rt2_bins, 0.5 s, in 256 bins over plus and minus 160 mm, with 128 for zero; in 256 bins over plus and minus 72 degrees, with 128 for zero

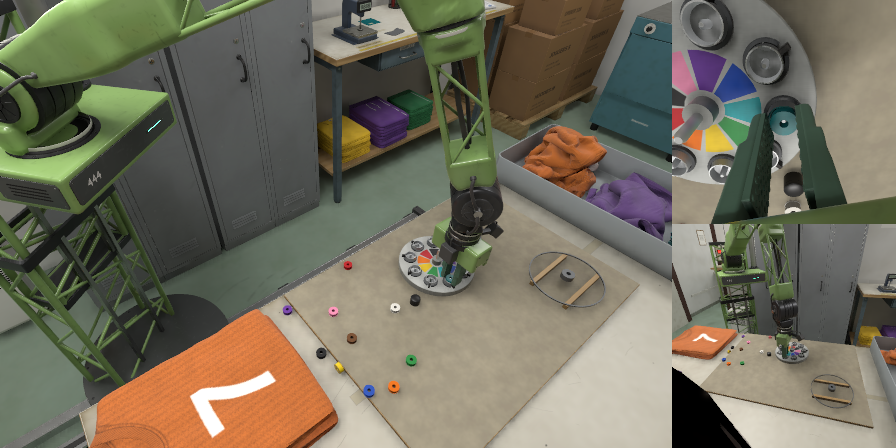R 887 57 35, 0 0 -100, 76 -65 0, 20. Base. Camera 779 -555 741, -18 71 -68, 97 24 -1

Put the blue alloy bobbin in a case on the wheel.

0 128 128 135 128 128 128 170 128 128 128
